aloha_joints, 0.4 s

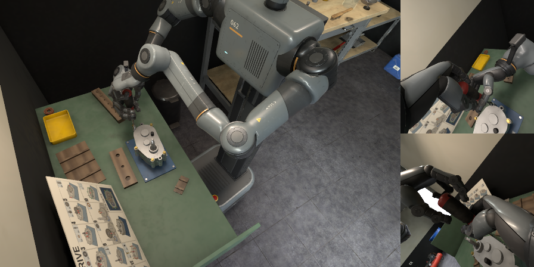R joints 2 61 -42 92 -2 49 133, 464 -177 1084, -19 98 0, 98 19 0, 5, tips 17 36 124, 24 58 124, 6 57 124, -14 58 121. L joints 63 14 -70 103 32 -79 61, 470 -202 1139, 0 0 -100, -82 58 0, 40, tips 17 -18 123, 26 -75 124, 6 -75 124, -13 -40 67. Torso joints 843. Base. Camera 698 392 1807, -42 -39 -82, -77 62 10
[1.095, 0.245, -1.221, 1.801, 0.560, -1.384, 1.064, 0.42, 0.017, -0.018, 0.123, 0.026, -0.075, 0.124, 0.006, -0.075, 0.124, -0.013, -0.040, 0.067, 0.032, 1.058, -0.737, 1.605, -0.041, 0.849, 2.324, 0.05, 0.017, 0.036, 0.124, 0.024, 0.058, 0.124, 0.006, 0.057, 0.124, -0.014, 0.058, 0.121, 0.843, 0.000, 0.000, 0.000]

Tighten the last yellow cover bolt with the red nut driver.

[1.097, 0.268, -1.214, 1.809, 0.602, -1.330, 0.972, 0.27, 0.017, -0.025, 0.123, 0.025, -0.067, 0.124, 0.006, -0.066, 0.124, -0.013, -0.040, 0.066, 0.031, 1.058, -0.737, 1.604, -0.040, 0.850, 2.324, 0.05, 0.017, 0.037, 0.124, 0.024, 0.058, 0.124, 0.006, 0.057, 0.124, -0.014, 0.058, 0.121, 0.843, 0.000, 0.000, 0.000]
